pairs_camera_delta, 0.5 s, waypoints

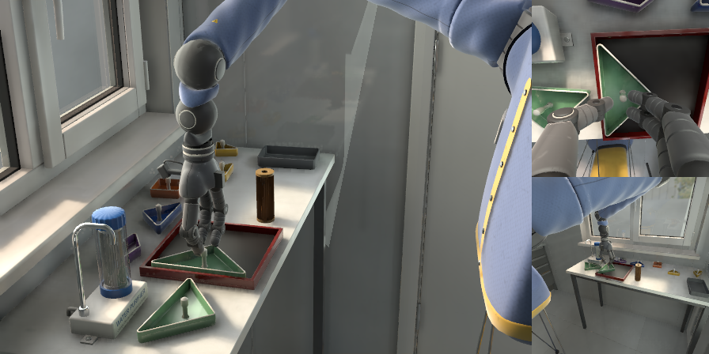R -124 125 1494, 1 92 39, 36 -37 86, 22, tips 0 -23 177, 15 21 178, -15 21 178. Base. Camera 746, -2 -93 -37

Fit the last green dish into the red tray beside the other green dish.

position x=-19 y=+62 z=-163 rotation rx=-0.5 ry=+22.7 rz=+6.8 grip=+1 thumb thumb_x=+0 thumb_y=+0 thumb_z=+0 index index_x=+0 index_y=+0 index_z=+0 middle middle_x=+0 middle_y=+0 middle_z=+0 | base forward=+0 left=+0 turn_left=+0.0
